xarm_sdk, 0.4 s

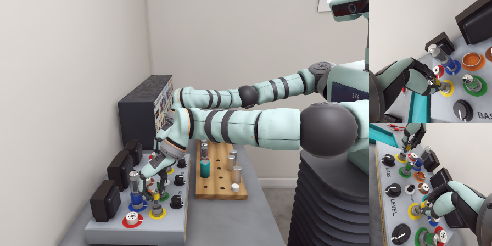R 683 10 121, -2 3 -100, 81 58 0, 14, tips 13 23 105, 18 51 106, 4 50 105. L 690 218 120, 0 -1 -100, -86 -50 0, 14, tips 13 -23 105, 18 -50 105, 3 -50 105. Base. Camera 579 711 494, 5 -94 -35, -100 -4 -3
right.set_servo_cartesian([683.2, 9.9, 120.6, -179.8, -2.0, 125.6])
right.set_gripper_position(151)
right.move_thumb(13.2, 23.3, 104.9)
right.move_index(18.3, 50.8, 105.9)
right.move_middle(3.5, 49.7, 105.0)
left.set_servo_cartesian([690.3, 217.9, 119.6, 179.7, -0.3, -59.7])
left.set_gripper_position(153)
left.move_thumb(12.8, -23.0, 104.6)
left.move_index(18.5, -50.5, 105.0)
left.move_middle(3.2, -49.7, 105.1)
base.move(0.0, 0.0, 0.0)

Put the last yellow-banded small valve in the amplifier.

right.set_servo_cartesian([684.9, 8.7, 115.7, -180.0, -2.1, 125.3])
right.set_gripper_position(3)
right.move_thumb(14.3, 32.7, 102.8)
right.move_index(17.3, 43.6, 103.8)
right.move_middle(4.0, 48.0, 104.4)
left.set_servo_cartesian([688.8, 217.3, 116.3, 179.3, -1.2, -60.2])
left.set_gripper_position(1)
left.move_thumb(13.4, -31.8, 102.3)
left.move_index(17.9, -44.7, 103.2)
left.move_middle(3.4, -47.0, 103.8)
base.move(0.1, 0.0, 0.0)
